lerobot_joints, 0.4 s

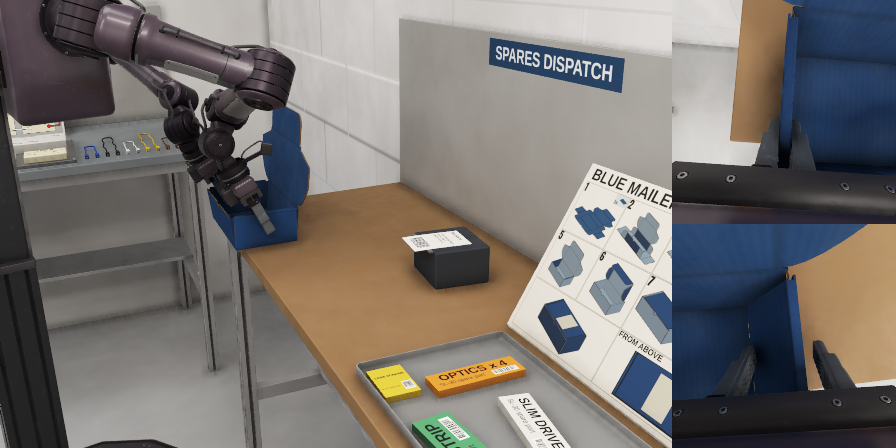R joints 68 25 -106 104 -77 -50 3, 418 -109 897, 39 -18 -90, -21 -97 10, 60. L joints 66 47 -106 113 -40 -47 -54, 430 124 896, 43 -9 -90, -20 -98 0, 9. Torso joints 858. Base. Camera -239 -1513 1447, 48 81 -34, 85 -52 -3
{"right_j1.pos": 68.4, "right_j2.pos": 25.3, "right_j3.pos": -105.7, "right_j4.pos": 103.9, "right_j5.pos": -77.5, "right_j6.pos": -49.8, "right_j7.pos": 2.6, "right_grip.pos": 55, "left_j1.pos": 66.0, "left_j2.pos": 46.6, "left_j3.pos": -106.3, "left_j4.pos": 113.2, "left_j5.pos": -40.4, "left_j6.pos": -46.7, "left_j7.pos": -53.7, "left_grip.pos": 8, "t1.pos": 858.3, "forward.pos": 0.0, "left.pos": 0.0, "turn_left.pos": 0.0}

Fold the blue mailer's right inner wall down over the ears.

{"right_j1.pos": 71.7, "right_j2.pos": 20.0, "right_j3.pos": -112.2, "right_j4.pos": 101.5, "right_j5.pos": -81.0, "right_j6.pos": -48.9, "right_j7.pos": 7.7, "right_grip.pos": 6, "left_j1.pos": 66.0, "left_j2.pos": 46.8, "left_j3.pos": -106.3, "left_j4.pos": 113.1, "left_j5.pos": -40.0, "left_j6.pos": -46.2, "left_j7.pos": -54.1, "left_grip.pos": 4, "t1.pos": 858.2, "forward.pos": 0.1, "left.pos": 0.0, "turn_left.pos": 0.0}
